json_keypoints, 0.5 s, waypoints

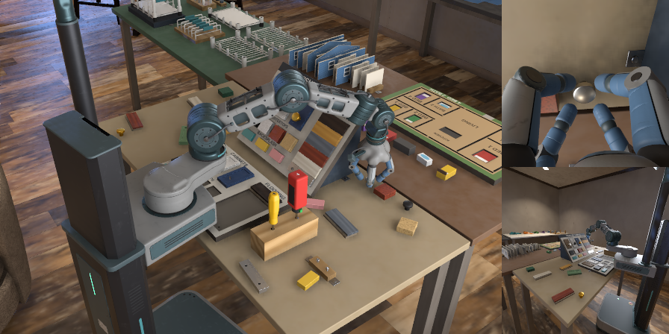R 656 -283 37, 12 8 -99, 82 56 14, 39, tips 0 -29 157, 29 0 158, 0 29 157, -29 0 158. Base. Camera -657 -1077 1137, 57 59 -58, 71 -70 -1
{"arm": {"points": [642.4, -292.2, 155.6, 632.2, -299.3, 32.6, 680.3, -266.2, 40.9], "thumb": [0.0, -29.3, 157.4], "index": [29.0, 0.0, 157.5], "middle": [0.0, 28.6, 157.4], "ring": [-29.0, 0.0, 157.6]}, "base": [0.0, 0.0, 0.000]}

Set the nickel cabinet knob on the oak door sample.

{"arm": {"points": [642.6, -291.9, 143.6, 632.4, -299.3, 20.6, 680.9, -265.8, 29.0], "thumb": [0.0, -29.9, 157.5], "index": [29.4, 0.0, 157.7], "middle": [0.0, 29.1, 157.5], "ring": [-29.4, 0.0, 157.7]}, "base": [0.1, 0.0, 0.000]}
